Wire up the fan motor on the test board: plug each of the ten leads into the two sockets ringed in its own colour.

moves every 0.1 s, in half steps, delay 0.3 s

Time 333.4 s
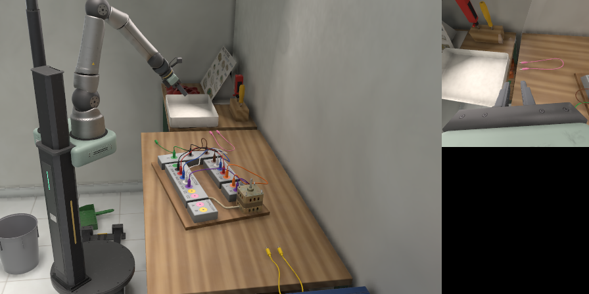C526 R464683783559577524538500408023e376577728

B510511500
hold
hold
hold
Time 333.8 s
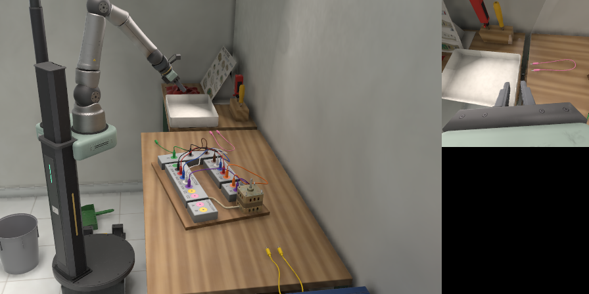C526 R461683797559577524538500408023e374577742

hold
hold
hold
hold
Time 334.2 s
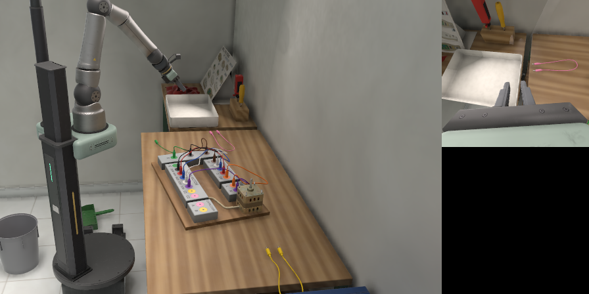C526 R461683798559577525538500408023e373577743

R505504497503502507500
R511506496508504512500
R515506495511506516500
R515506495511506518500
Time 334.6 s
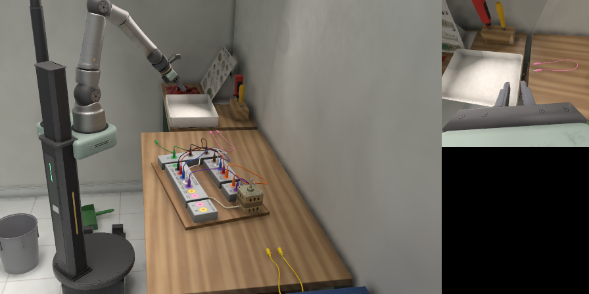C526 R461683798559577525538501408023e373577743

R518506493513506519500
R518508493512508521503e535506476
R522508492515510527500e545510476
R526510491518512534500e556514470
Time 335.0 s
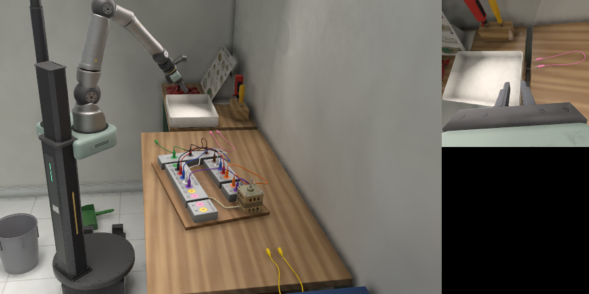C526 R464685797550582528533512406023e379577740

R533512488519514538500
R535512484522518547500
R540510479522522557503
R538504470519524562500
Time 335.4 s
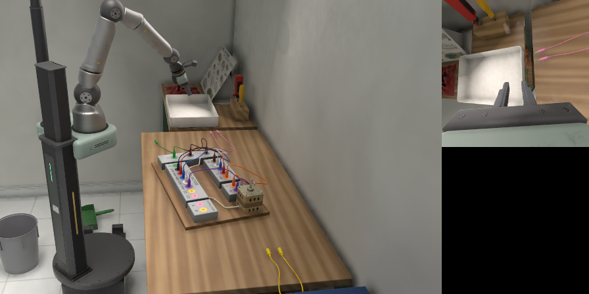C526 R469687795534587535520530407026e389580734

R533498465512526565500
R524494458508524567500
R517492450504522566500
R514494444498522567500
